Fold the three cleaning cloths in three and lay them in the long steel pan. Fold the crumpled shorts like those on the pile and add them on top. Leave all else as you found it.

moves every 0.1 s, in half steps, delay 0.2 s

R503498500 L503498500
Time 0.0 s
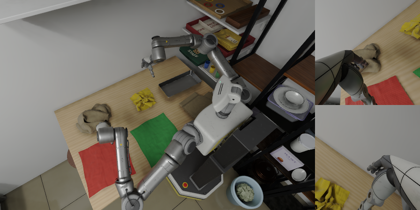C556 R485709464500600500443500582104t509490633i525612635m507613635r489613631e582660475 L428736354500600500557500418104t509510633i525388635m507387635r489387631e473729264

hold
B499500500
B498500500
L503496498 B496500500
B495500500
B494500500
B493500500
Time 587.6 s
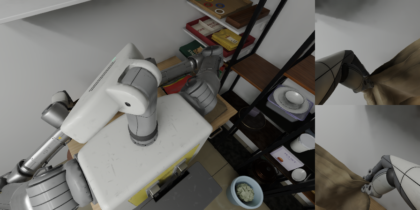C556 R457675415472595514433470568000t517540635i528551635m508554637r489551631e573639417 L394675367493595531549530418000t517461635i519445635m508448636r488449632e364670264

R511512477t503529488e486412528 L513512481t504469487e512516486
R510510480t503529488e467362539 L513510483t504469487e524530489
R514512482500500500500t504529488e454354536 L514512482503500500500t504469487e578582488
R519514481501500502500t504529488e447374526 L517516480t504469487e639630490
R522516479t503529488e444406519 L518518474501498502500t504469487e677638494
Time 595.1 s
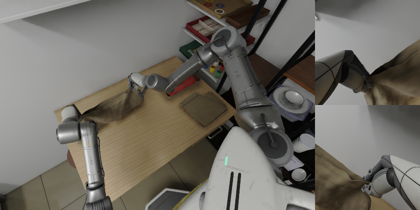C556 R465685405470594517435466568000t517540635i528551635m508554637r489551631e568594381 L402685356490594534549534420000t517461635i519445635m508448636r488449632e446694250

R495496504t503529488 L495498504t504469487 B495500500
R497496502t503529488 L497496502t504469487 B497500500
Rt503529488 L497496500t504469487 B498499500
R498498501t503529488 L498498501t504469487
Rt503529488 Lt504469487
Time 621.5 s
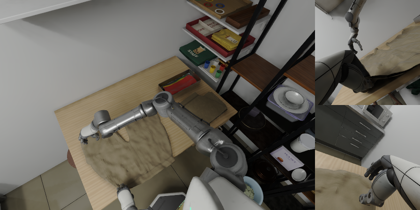C556 R402742346495600499403495476049t513518634i525583636m507583635r489584631e511667363 L458763284474585546547552429000t517461635i519445635m508448636r488449632e499731157

L510498510500504500500t504469487e492504509 B500501508
L508500507t504469487e494502505 B500501505
Lt504469487
Lt504469487
Lt504469487
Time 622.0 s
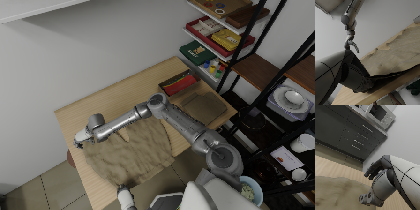C556 R396742339495600498404495472049t513518634i525583636m507583635r489584631e506667361 L458763283475585546547553429000t517461635i519445635m508448636r488449632e499732157

Lt504469487
L502498499t504469487
Lt504469487
Lt504469487
Lt504469487
Lt504469487
Lt504469487
Rt500501500i500499500m500499500r500499500 Lt504469487
R496502495500498500500 Lt504469487
R488510491500494500500 Lt504469487
R481520487500492500500 Lt504469487
R475528483502488499500 Lt504469487
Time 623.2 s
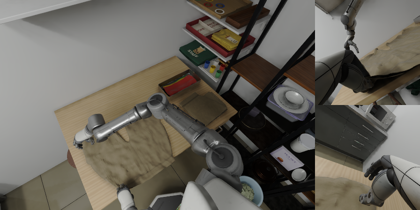C556 R396742339495600498404495472048t513519634i525583636m507583635r489583631e505667360 L458763283475585546548553429000t517461635i519445635m508448636r488449632e499732157

R474536485502488499500 Lt504469487
R477540485502488499500 Lt504469487
R482546489502488499500 Lt504469487
R487546492503490500500 Lt504469487
R492546496501492502500 Lt504469487
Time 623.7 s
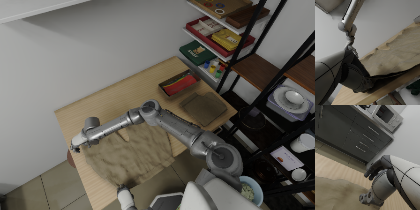C556 R389750336497600498407496462047t513519634i525583636m507582635r489583631e496670351 L458763283475585546548553429000t517461635i519445635m508448636r488449632e499732157

R496544498500494500500 Lt504469487
R499538498502496499500 Lt504469487
R500530497502496499500 Lt504469487
R502516499 Lt504469487
Lt504469487
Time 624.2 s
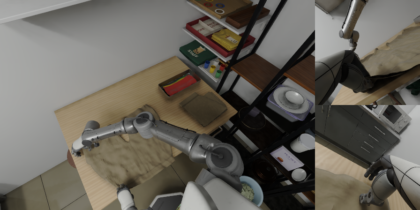C556 R387763335497600498410497456047t513519634i525583636m507582635r489583631e489678339 L458763283475585546548553429000t517461635i519445635m508448636r488449632e499732157

R503498498 Lt504469487
Lt504469487
Lt504469487
Lt504469487
Lt504469487
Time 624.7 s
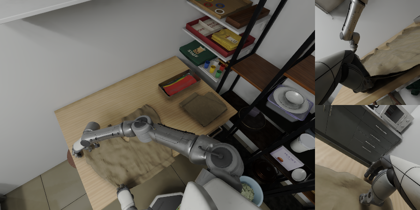C556 R386765335498600499411497455047t513519634i525583636m507582635r489583631e488680336 L458763283475585546548553429000t517461635i519445635m508448636r488449632e499732157

R504494499 Lt504469487
Lt504469487
Lt504469487
Lt504469487
Lt504469487
Lt504469487
R503498498 Lt504469487
R503500498 Lt504469487
Lt504469487
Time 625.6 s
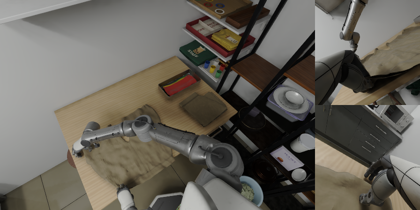C556 R386765335498600499411497455047t513519634i525583636m507582635r489583631e488679336 L458763283475585546548553429000t517461635i519445635m508448636r488449632e499732157

R503500498 Lt504469487
Lt504469487
Lt504469487
R504500499 Lt504469487
Lt504469487
Lt504469487
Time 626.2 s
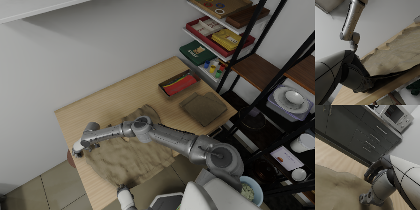C556 R386766334498600499411497455047t513519634i525583636m507582635r489583631e488680336 L458763283475585546548553429000t517461635i519445635m508448636r488449632e499732157

Rt500499500 Lt504469487
Lt504469487
Lt504469487
Lt504469487
Lt504469487
R504500499 Lt504469487
Rt500500499 Lt504469487
Lt504469487
Lt504469487
R503500498t500499500 Lt504469487
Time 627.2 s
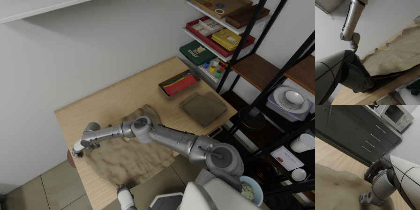C556 R387766335498600499411497455047t513519634i525583636m507582635r489583631e487680335 L458763283475585546548553429000t517461635i519445635m508448636r488449632e499732157

Lt504469487
Lt504469487
Lt504469487
Rt500499501 Lt504469487
Lt504469487
Lt504469487
Lt504469487
Lt504469487
Rt500501500i500498499m500499500r500499500 Lt504469487
Rt501504500i500494500m500496500r500495500 Lt504469487
R507500500t501505500m500495500r500495500 Lt504469487
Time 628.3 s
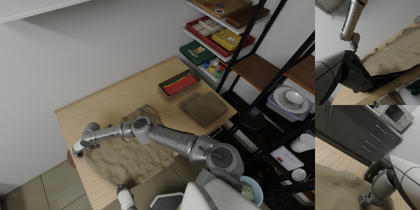C556 R386766335498600499411498455047t513519634i525582636m507582635r489583631e487680335 L458763283475585546548553429000t517461635i519445635m508448636r488449632e499732157

Ri500495500m500495500r500495500 Lt504469487
R507500500t501504500i500494500m500495500r500495500 Lt504469487
Rt501504500i500494500m500495500r500495500 Lt504469487
R507500500t501504500i500495500m500495500r500495500 Lt504469487
Rt501505500i500494500m500495500r500495500 Lt504469487
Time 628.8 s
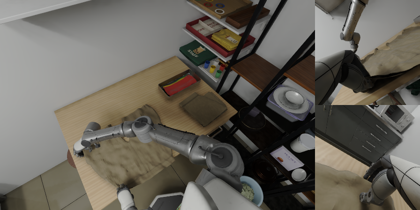C556 R387766335498600499411498455036t514523634i525574636m507575635r489575631e488680336 L458763283475585546548553429000t517461635i519445635m508448636r488449632e499732157

R506500498t501505500i500494500m500495500r500495500 Lt504469487
R506500498t501505500i500494500m500495500r500495500 Lt504469487
Rt501505500i500494500m500495500r500495500 Lt504469487
R506502498t501506500i500494500m500495500r500495500 Lt504469487
R506500498t501506500i500493500m500495500r500495500 Lt504469487
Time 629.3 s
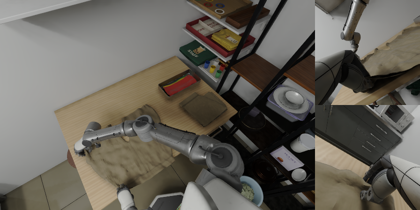C556 R388766335498600499411498455024t515527634i525566636m507568635r489568631e489680337 L458763283475585546548553429000t517461635i519445635m508448636r488449632e499732157

R507500500t501506500i500493500m500495500r500495500 Lt504469487
Rt501506500i500493499m500495500r500495500 Lt504469487
R506500501t501507500i500492499m500495500r500494500 Lt504469487
R507500500t501507500m500494500r500494500 Lt504469487
Rt501508499m500494499r500494500 Lt504469487
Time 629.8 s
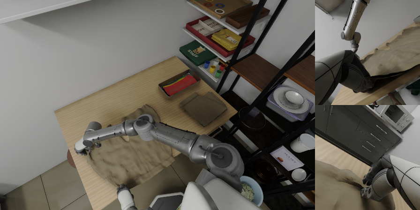C556 R388766336498600499411497455010t516533635i525556636m507560636r489560632e490680338 L458763283475585546548553429000t517461635i519445635m508448636r488449632e499732157

R507502500t501503499m500494500r500494500 Lt504469487
Rt501508498i499496498m500499499 Lt504469487
R506500498t502518495i497491497m500497498 Lt504469487
Rt503527491i496487495m499495497 Lt504469487
R503500498t504531488i495486493m499493496 Lt504469487
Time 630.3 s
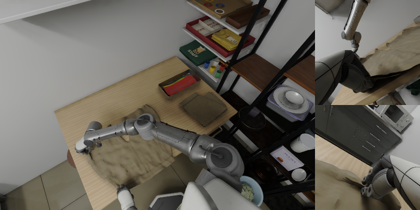C556 R389766336498600499411497455003t516535635i525552635m507555635r489551632e491680339 L458763283475585546548553429000t517461635i519445635m508448636r488449632e499732157

Rt504530488 Lt504469487
Rt504530488i494487494 Lt504469487
Rt504530488 Lt504469487
Rt504530488m500493497 Lt504469487
Rt504530488 Lt504469487
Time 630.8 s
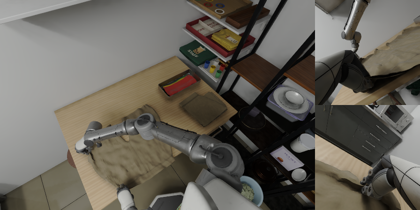C556 R389766336498600499411497455000t516536635i527549634m506554635r489551632e491680339 L458763283475585546548553429000t517461635i519445635m508448636r488449632e499732157

Rt504530488 Lt504469487
Rt504531488 Lt504469487
Rt504531488 Lt504469487
R503496498t504531488 L502496499498502501500t504469487
R504488499502500499500t504531488 L502492499498504504500t504469487
R504474499t504531488 L503486500496510508500t504469487
R506460501504500499500t504531488 L504480502494514512500t504469487
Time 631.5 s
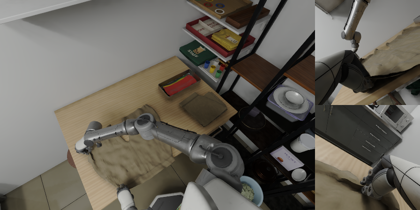C556 R389766336498600499411497455000t516536635i527549634m507554635r489551632e491680340 L458763283475585546547552429000t517461635i519445635m508448636r488449632e498732157

R508452501506500498500t504531488 L506474501493518515500t504469487
R510446503505500496500t504531488 L507470502492520516500t504469487
R511444504505500496500t504531488 L510470503492522516500t504469487
R514446505t504531488 L510472503491522514500t504469487
R515448507503500498500t504531488e513464528 L510474503491522514500t504469487
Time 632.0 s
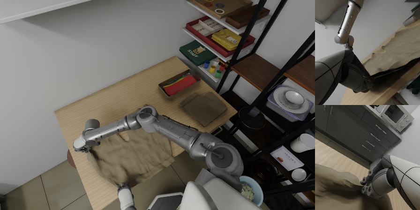C556 R390756337500600502411501455000t516537635i527549634m507554635r489551632e494674347 L458758284472585545532553421000t517461635i519445635m508448636r488449632e486731154

R517448510t504531488e510462527 L511472504493522515500t504469487
R520448510502500499500t504531488 L512472506493524515500t504469487
R524448512t504531488m499492496 L516472508492524513500t504469487
R526450515502500499500t504531488 L517474510492524513500t504469487
R529452519t504531488 L517474510492524513500t504469487
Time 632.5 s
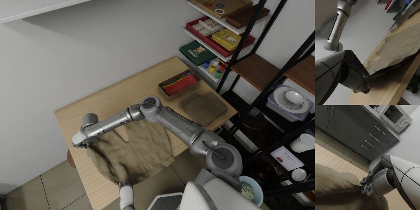C556 R394743339501600505411504455000t516537635i527549634m507554635r489551632e498664356 L460751285469584545508550414000t517461635i519445635m508448636r488449632e467729155

R531454519t504531488 L518474511492524513500t504469487
R534456520500500500500t504531488 L520478510492524513500t504469487
R534458520t504531488 L521478512492524513500t504469487
R534462520503500500500t504531488 L521478512494522512500t504469487e436478537
R534464522t504531488 L522480513494522512500t504469487e441478541
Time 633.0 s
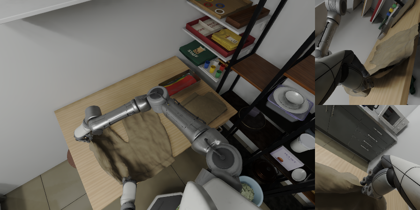C556 R401731344501600507411504455000t516537635i527549634m507554635r489551632e506657364 L465745288468583546484543411000t517461635i519445635m508448636r488449632e450725161

R535464524498500501500t504531488 L524482512494522512500t504469487e445480543
R538464524497500502500t504531488e537476523 L524482512494520512500t504469487e450480547
R541468525498500504500t504531488e539476523 L525482514494520512500t504469487e452480550
R542468526498500504500t504531488 L526482515494520512500t504469487
R543472525498500504500t504531488 L526484515494520512500t504469487
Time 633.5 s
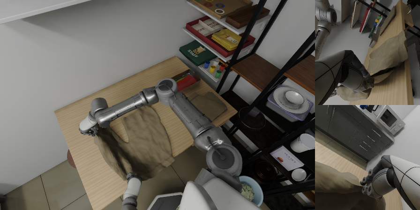C556 R410722350500600507410503456000t516537635i527549634m507554635r489551632e516651371 L470740292468582547462535414000t517461635i519445635m508448636r488449632e436720171

R543472528498500504500t504531488 L526484515494520512500t504469487
R545476527498500504500t504531488 L527486517494518512500t504469487
R545480527498500504500t504531488 L527488517493518510500t504469487
R545482527498500504500t504531488 L526490515494516509500t504469487
R543484528498500504500t504531488 L528490514493516508500t504469487
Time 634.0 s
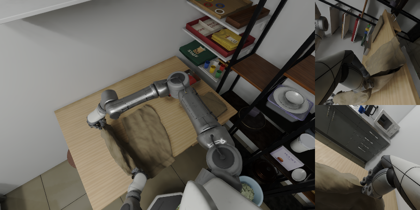C556 R420715358496600505410498456000t516537635i527549634m507554636r489551632e529646377 L476736296467581549445525421000t517461635i519445635m508448636r488449632e427716184

R543486528498498504500t504531488 L528492514493514508500t504469487
R545488527498498504500t504531488 L529492516493514508500t504469487
R546488528498500504500t504531488 L527494517496512508500t504469487
R543488528498500504500t504531488 L526492515496512508500t504469487
R542490526t504531488e538490504 L525494514496512505500t504469487
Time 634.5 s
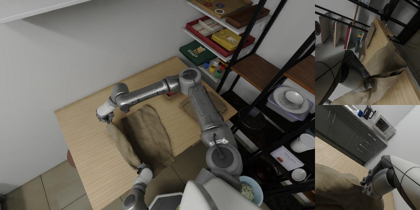C556 R431712365491600504411494455000t516537635i527549634m507554636r489551632e543644380 L483735301467581549433516428000t517461635i519445635m508448636r488449632e423712198

R537494523500500503500t504531488e532486503 L524496512495510504500t504469487
R530496517t504531488e524492502 L519498509497506502500t504469487
R520496510498500501500t504531488 L514498505497504502500t504469487
R510494503t504531488 L506496501t504469487
Rt504531488 Lt504469487
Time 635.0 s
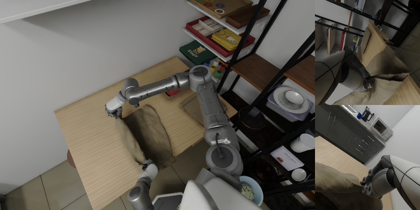C556 R441711372488599503411491455000t516537635i527549634m507554636r489551632e554642381 L489734305467581549426510434000t517461635i519445635m508448636r488449632e423710209

Rt504531488 Lt504469487
Rt504531488 Lt504469487
Rt504531488 Lt504469487
Rt504531488 Lt504469487
R499498496t504531488 L502498496t504469487
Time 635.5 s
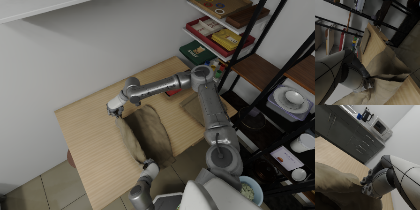C556 R442710373488599502411490455000t516537635i527549634m507555636r489551632e555641382 L490734306467581548425509434000t517461635i519445635m508448636r488449632e423710211

Rt504531488 Lt504469487
R499498496t504531488 Lt504469487
Rt504531488 Lt504469487
Rt504531488 Lt504469487
Rt504531488 Lt504469487
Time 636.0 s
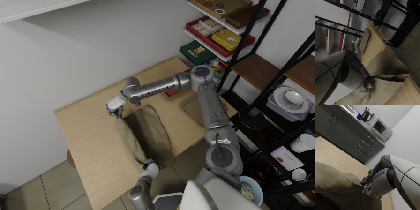C556 R442710373488599502411490455000t516537635i527549634m507555636r489551632e555642382 L490734306467581548425509434000t517461635i519445635m508448636r488449632e423710211

Rt504531488 Lt504469487
Rt504531488 Lt504469487
Rt504531488 Lt504469487
Rt504531488 Lt504469487
Rt504531488 Lt504469487
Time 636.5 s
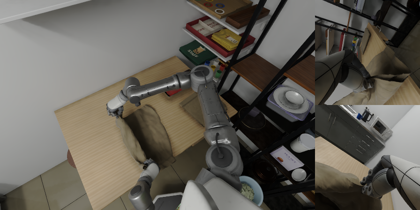C556 R442710373488599502411490455000t516537635i527549634m507555636r489551632e555642382 L490734306467581548425509434000t517461635i519445635m508448636r488449632e423710211

Rt504531488 Lt504469487
R502494499t504531488 Lt504469487
R507490502t504531488 L504496499501502502500t504469487
R513482508500500503500t504531488 L508496501t504469487
R518478511t504531488 L511496504498502501500t504469487
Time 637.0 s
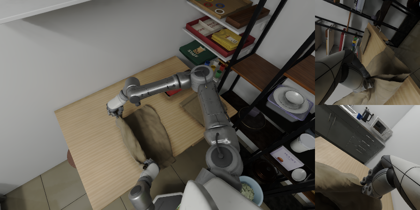C556 R442710373488599502411490455000t516537635i527549634m507555636r489551632e555642382 L490734306467581548425509434000t517461635i519445635m508448636r488449632e423710211

R523476515500500503500t504531488 L513498508498502501500t504469487
R526476518500500503500t504531488 L514498509498502501500t504469487
R527480520498500504500t504531488 L516498508498504501500t504469487
R529484519t504531488 L518496507497504502500t504469487
R529490519498498504500t504531488 L518498507t504469487
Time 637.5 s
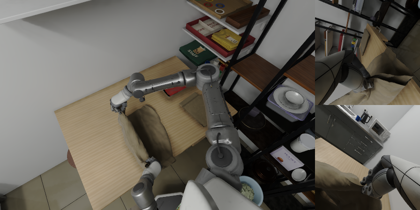C556 R447705378485599501411487456000t516537635i527549634m507555636r489551632e560639382 L493733308467581548424507436000t517461635i519445635m508448636r488449632e424710215

R530494520498498504500t504531488 L516498508500502503500t504469487
R530498520498500504500t504531488 L517500510500502503500t504469487
R531502519498500504500t504531488 L517502510497502502500t504469487
R533502521498500504500t504531488 L519504509t504469487e506492525
R533506521498500504500t504531488 L519504509498502501500t504469487e507492522
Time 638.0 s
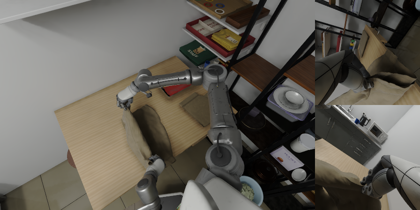C556 R454704383482598499412484455000t516537635i527549634m507555636r489551632e568639381 L497733311466581548422504437000t517461635i519445635m508448636r488449632e426709221

R531508522499500506500t504531488 L519504509498504501500t504469487e509494523
R529512519t504531488 L519504509t504469487
R526512515500500503500t504531488 L516504508497502500500t504469487
R521508512498500504500t504531488 L514504505t504469487
R515506507t504531488 L508502501498500501500t504469487
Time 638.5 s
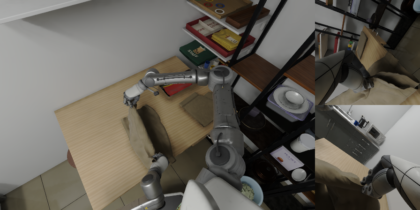C556 R463707389478597498413479456000t516537635i527549634m507555636r489551632e575641380 L502735314466582547421502439000t517461635i519445635m508448636r488449632e429709227

R507502502t504531488 Lt504469487
Rt504531488 Lt504469487
R499496496t504531488 Lt504469487
Rt504531488 Lt504469487
Rt504531488 Lt504469487
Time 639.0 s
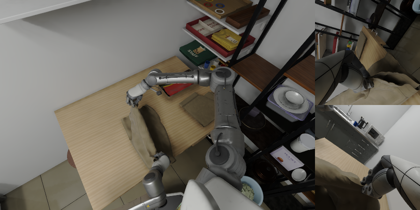C556 R465708391476597497413477456000t516537635i527549634m507555636r489551632e578642380 L504736315466582546421501439000t517461635i519445635m508448636r488449632e431709229

Rt504531488 Lt504469487
Rt504531488 Lt504469487
Rt504531488 Lt504469487
Rt504531488 Lt504469487
Rt504531488 Lt504469487
Rt504531488 Lt504469487
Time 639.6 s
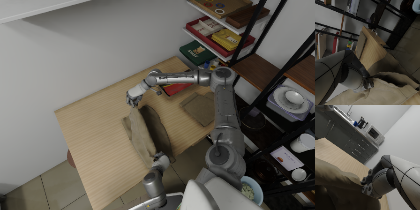C556 R465708391476597497413477456000t516537635i527549634m507555636r489551632e578642380 L504736315466582546421501439000t517461635i519445635m508448636r488449632e431709229

Rt504531488 Lt504469487
Rt504531488 Lt504469487
Rt504531488 Lt504469487
Rt504531488 Lt504469487
R499496496t504531488 Lt504469487
R494494492500500497500t504531488 Lt504469487
R486492488504500495500t504531488 Lt504469487
R479490481504500492500t504531488e469490505 Lt504469487
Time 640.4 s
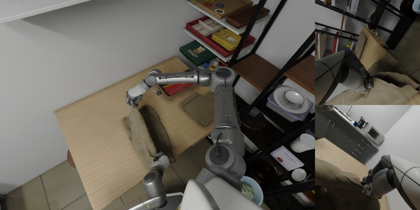C556 R465708391476597497413477456000t516537635i527549634m507555636r489551632e578642380 L504736315466582546421501439000t517461635i519445635m508448636r488449632e431709229

R473488477504500492500t504531488e466490505 Lt504469487
R469488475504500492500t504531488e465490506 Lt504469487
R468492474504500492500t504531488 Lt504469487
R467494472502500493500t504531488 Lt504469487
R468494474502500496500t504531488 Lt504469487
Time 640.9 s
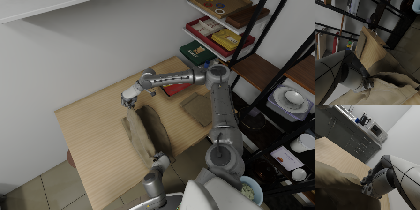C556 R460707387482598499412484455000t516537635i527549634m507555636r489551632e572639381 L503736315466582546421501439000t517461635i519445635m508448636r488449632e431709229

R468496474503500498500t504531488 Lt504469487
R467496472t504531488 Lt504469487
R465500469t504531488 Lt504469487
R465502469t504531488 Lt504469487
R471506474t504531488 Lt504469487
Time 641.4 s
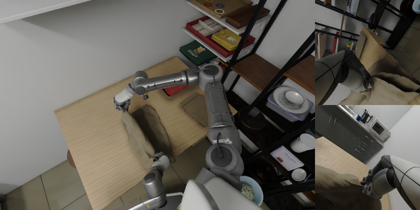C556 R451706381486599501411488455000t516537635i527549634m507555636r489551632e564639382 L504736315466582546421501439000t517461635i519445635m508448636r488449632e431709229

R481512481t504531488 Lt504469487
R493520490t504531488 Lt504469487
R502524496t504531488e490508500 Lt504469487
R506522501t504531488e497508500 Lt504469487
R506516501t504531488 Lt504469487
